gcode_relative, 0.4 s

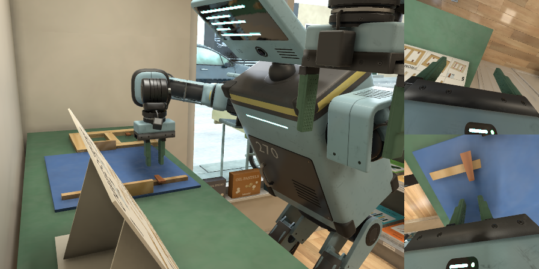R 413 -199 53, -1 0 -100, 100 -5 -1, 28. L 434 440 295, 0 0 -100, 0 100 0, 110. Base. Camera 773 693 388, -49 -84 -25, -87 49 4

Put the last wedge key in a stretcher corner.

T1 G91 G1 X11.4 Y75.1 Z1.4 A-0.3 B0.1 C0.5 S28.5
